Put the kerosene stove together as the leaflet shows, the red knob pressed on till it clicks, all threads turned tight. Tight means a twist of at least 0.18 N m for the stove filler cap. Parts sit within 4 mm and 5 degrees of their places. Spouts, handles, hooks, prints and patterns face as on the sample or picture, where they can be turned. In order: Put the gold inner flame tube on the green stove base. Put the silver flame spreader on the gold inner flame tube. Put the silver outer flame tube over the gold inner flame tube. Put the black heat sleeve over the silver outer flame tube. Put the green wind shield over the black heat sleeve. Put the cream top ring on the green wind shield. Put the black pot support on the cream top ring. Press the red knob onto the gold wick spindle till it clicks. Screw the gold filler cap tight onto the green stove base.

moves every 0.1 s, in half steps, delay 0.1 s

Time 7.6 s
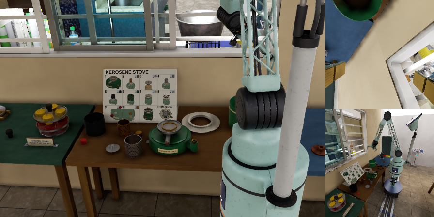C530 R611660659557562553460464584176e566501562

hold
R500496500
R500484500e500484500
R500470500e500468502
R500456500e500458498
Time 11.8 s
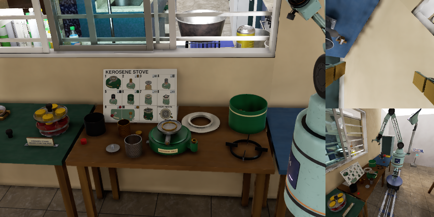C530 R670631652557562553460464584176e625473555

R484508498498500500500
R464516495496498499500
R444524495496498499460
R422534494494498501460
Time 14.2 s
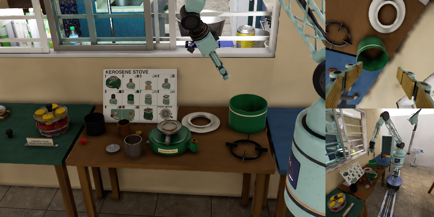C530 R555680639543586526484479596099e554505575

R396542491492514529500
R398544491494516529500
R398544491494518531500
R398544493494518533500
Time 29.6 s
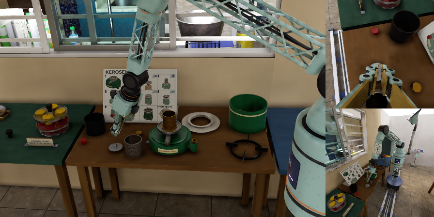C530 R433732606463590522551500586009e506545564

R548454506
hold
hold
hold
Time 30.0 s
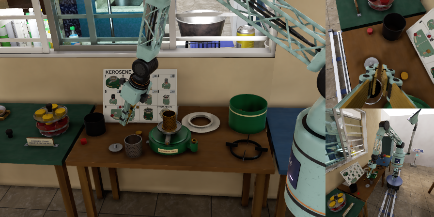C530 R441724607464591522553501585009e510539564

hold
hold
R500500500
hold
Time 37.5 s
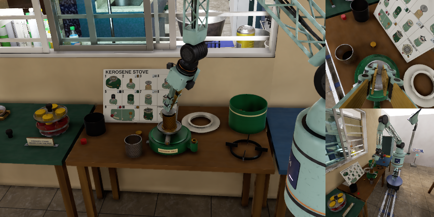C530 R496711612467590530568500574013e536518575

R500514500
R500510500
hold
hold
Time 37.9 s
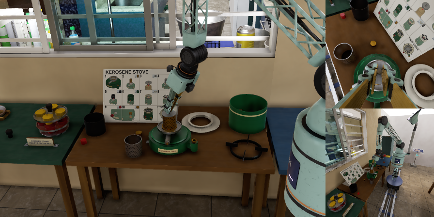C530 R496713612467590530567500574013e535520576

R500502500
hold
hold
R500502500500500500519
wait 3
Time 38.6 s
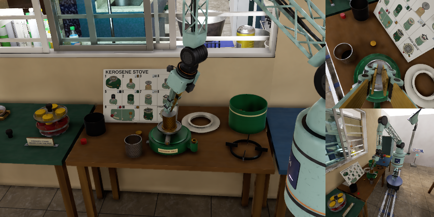C530 R496713612467590530567500574018e535520576

hold
hold
R500498498
R502494498
R501484496
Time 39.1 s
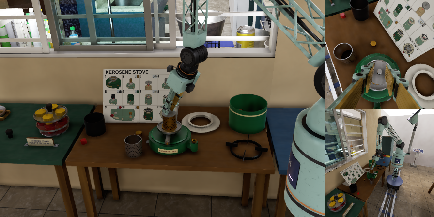C530 R496713612467590530567500574032e535520575

R497472492500498500500
R480466483502492500500
R459468474502486500500
R435486469500482500540
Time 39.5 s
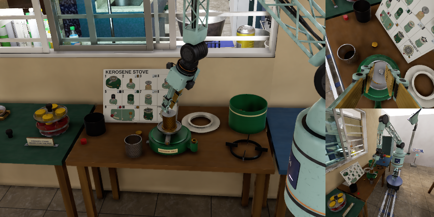C530 R493707609466589530564499576032e536515570

R418508465500478502540
R412532462500476500540
R416550461498476500540
R427562458496476499540
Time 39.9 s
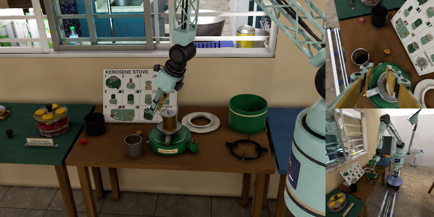C530 R475710601462590524551498586051e526521565

R439570460496478497540
R450568463496482497540
R463558473496486499533
R478542483498490502500
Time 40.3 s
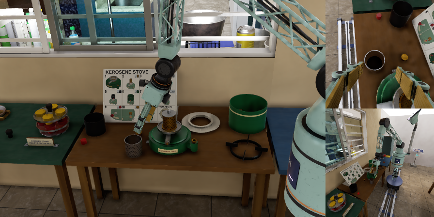C530 R463724593463591516538499592108e515533565

R489524492
R498510498
R502504500
hold
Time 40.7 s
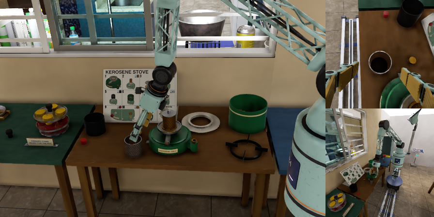C530 R460729592462591515536500593119e513536566

hold
hold
R498506502
R494514503
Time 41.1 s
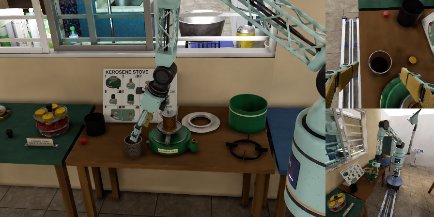C530 R460729592461591515535500593119e513537566

R487528504
R483542506500500498500
R477554509
R475558509500500500500
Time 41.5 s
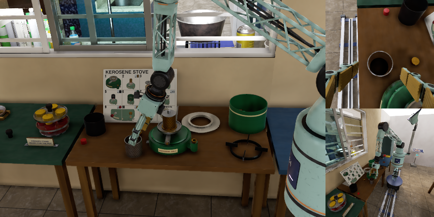C530 R457738593463592514535500594119e508545568

R474556511
R479552509
R483542506
R487528504
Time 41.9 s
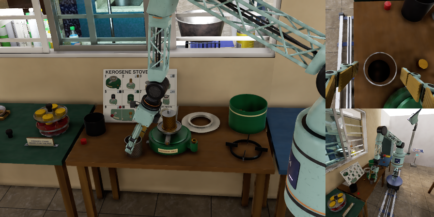C530 R452750595462592514535500594119e504556570

R494516503
R496508501
hold
hold
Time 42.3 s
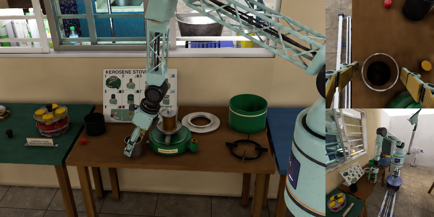C530 R451752595462591514535500594119e502559571

hold
R500500500500500500460
hold
hold
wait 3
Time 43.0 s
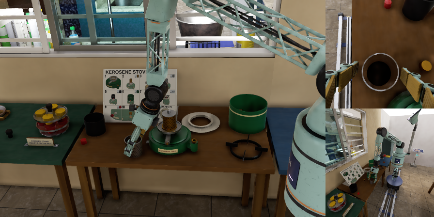C530 R451752595462591514535500594110e502559571

hold
hold
hold
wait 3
R500496500
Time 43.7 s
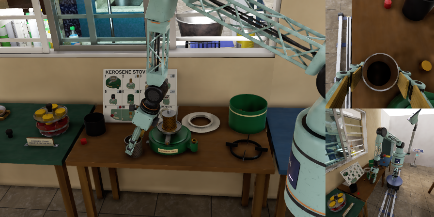C530 R451752595462591514535500594082e502559571

R500490500
R502474500
R504458503500504500500
R509438505500510500500
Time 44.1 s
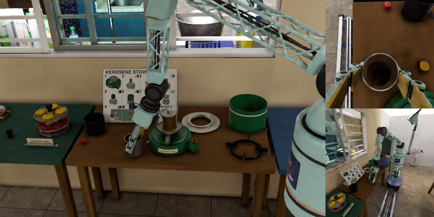C530 R451747596462591515537500593082e504554570

R515424508500514498500
R522412515500518498500
R530408518498522498500
R536406519498520500500
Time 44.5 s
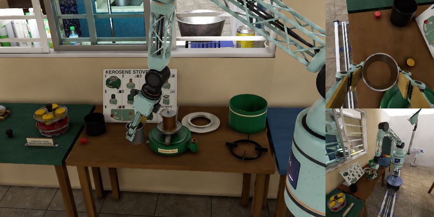C530 R456729598464591520549500587082e512537565

R540408519500516498500
R542410522500512498500
R546412520500510498500
R552414521500508498500
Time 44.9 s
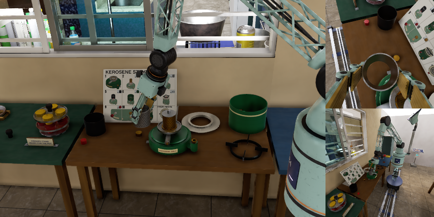C530 R465709602466591523557500582082e525519562

R558418522500508498500
R565428525500508498500
R571438525500510498500
R579454528498512498500
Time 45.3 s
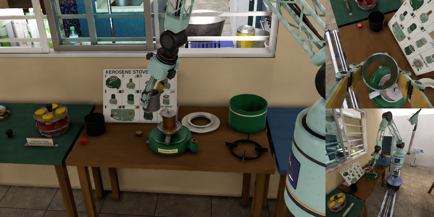C530 R479693607467591525562500579082e540505560

R579470528498512498500
R565488525500510498500
R550502519
R526508514502504498500
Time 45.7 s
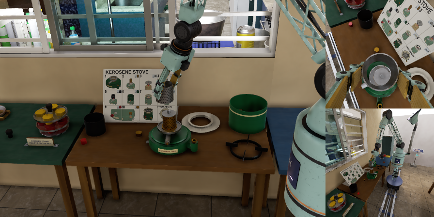C530 R493689612469591527567501575082e548500563

R513508508
hold
hold
hold
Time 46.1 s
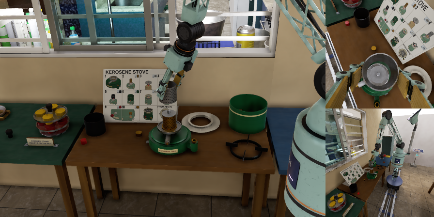C530 R495690613470591528568500574082e548501563

R500506500
R500514500
R500530500
R500546500
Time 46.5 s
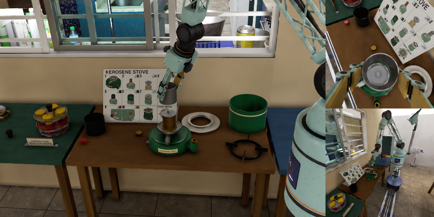C530 R495693613470591527568500574082e546503565

R500558500500500500500
R500566498
R500570500
R500574500
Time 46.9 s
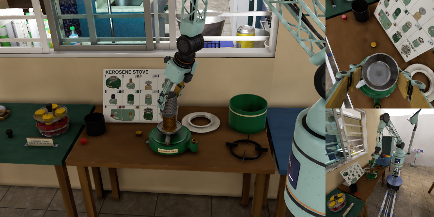C530 R495707613470592527568500574082e538515573

R502574500
R502570500
R500560500
R500546498
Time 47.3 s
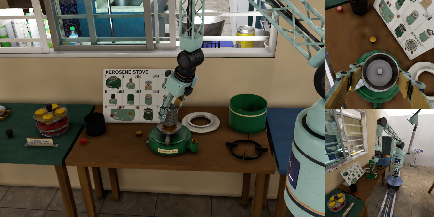C530 R495723613470591527568500574082e531528580

R500530498
R500518500
R500508500
R500504500
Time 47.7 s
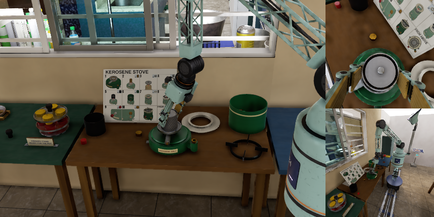C530 R495728613470591527568500574082e528533582

hold
hold
R500502500500500500519
hold
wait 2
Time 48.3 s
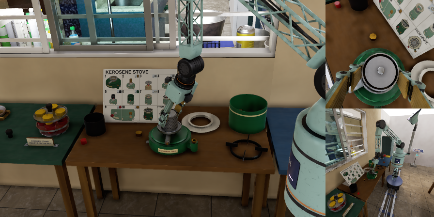C530 R495728613470591527568500574094e528533582

hold
hold
R502498498
R502494498
R503484496
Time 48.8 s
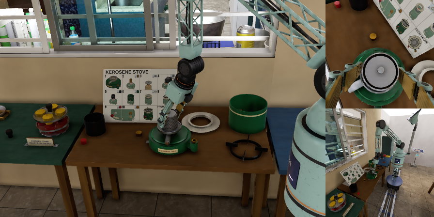C530 R495727612470591528568500574101e529533582

R505470495
R509454493
R511442491
R503440492500500500500
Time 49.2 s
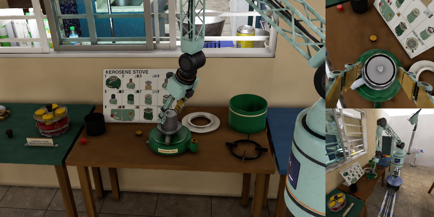C530 R497718611470591528568500574101e533524578

R486444498504498503500
R462460509507498507500
R437478520509496511500
R415494529510494513540
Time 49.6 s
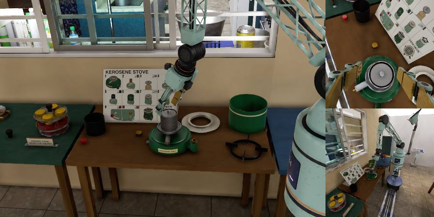C530 R489709613465588531566500575101e535518572

R405504536512494514540
R401512535510494513540
R400520537509496511539
R400524537507496509500
